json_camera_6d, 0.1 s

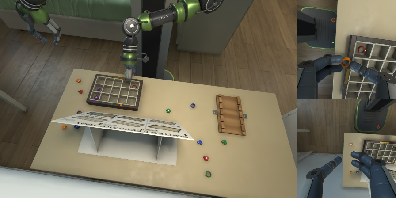R -394 -237 656, -3 48 88, 100 0 4, 22, tips 0 -20 146, 12 19 146, -12 19 146. L -87 -122 834, -3 52 85, -10 85 -52, 14, tips 0 16 129, 12 -16 131, -12 -15 131. Base. Camera 730, 3 -48 -88
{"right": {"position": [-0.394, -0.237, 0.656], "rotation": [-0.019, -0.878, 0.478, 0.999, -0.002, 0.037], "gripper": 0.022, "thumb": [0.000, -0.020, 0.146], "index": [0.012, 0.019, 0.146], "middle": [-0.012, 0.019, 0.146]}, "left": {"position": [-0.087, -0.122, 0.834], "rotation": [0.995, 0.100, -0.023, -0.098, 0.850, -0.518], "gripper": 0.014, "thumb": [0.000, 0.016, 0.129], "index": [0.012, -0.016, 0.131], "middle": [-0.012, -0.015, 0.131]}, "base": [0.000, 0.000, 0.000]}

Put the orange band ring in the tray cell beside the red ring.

{"right": {"position": [-0.394, -0.237, 0.657], "rotation": [-0.019, -0.878, 0.478, 0.999, -0.002, 0.037], "gripper": 0.022, "thumb": [0.000, -0.020, 0.146], "index": [0.012, 0.019, 0.146], "middle": [-0.012, 0.019, 0.146]}, "left": {"position": [-0.112, -0.089, 0.821], "rotation": [0.991, 0.129, -0.031, -0.127, 0.848, -0.515], "gripper": 0.000, "thumb": [0.000, 0.012, 0.127], "index": [0.012, -0.014, 0.129], "middle": [-0.012, -0.013, 0.129]}, "base": [0.000, 0.000, 0.000]}
